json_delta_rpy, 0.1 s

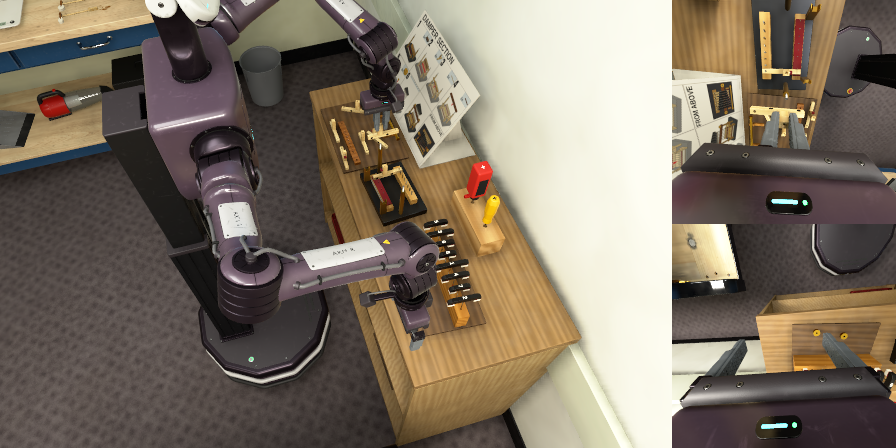R 362 -496 213, 0 0 -100, 0 100 0, 110. L 495 77 210, 0 0 -100, -100 0 0, 13. Base. Camera 149 -869 1229, 11 54 -83, 96 -26 -4

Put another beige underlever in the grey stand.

{"right": {"position": {"x": 0.3, "y": -0.2, "z": -0.2}}, "left": {"position": {"x": 0.0, "y": -11.1, "z": 0.7}, "rotation": {"roll": 0.0, "pitch": 0.0, "yaw": 0.7}, "grip": 0.00}}
